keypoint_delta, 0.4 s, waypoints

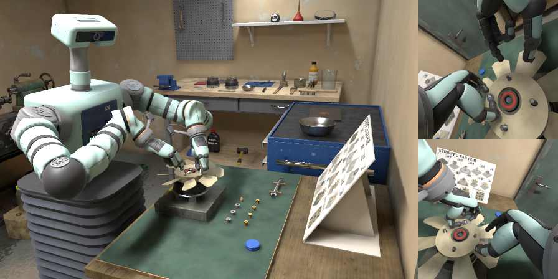R -118 411 971, 31 87 38, 75 1 -66, 21, tips 13 16 104, 13 62 106, 5 36 62. L -43 452 1001, 0 100 0, -39 0 92, 13, tips 14 -21 91, 14 -55 91, 5 -37 56. Base. Camera 583, -1 32 95, 100 4 0

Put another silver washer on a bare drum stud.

R500500500497500503504500497t500500500i500500500m500500500 L500496500499499504502499496t500500500i500498500m500500506 B500500500
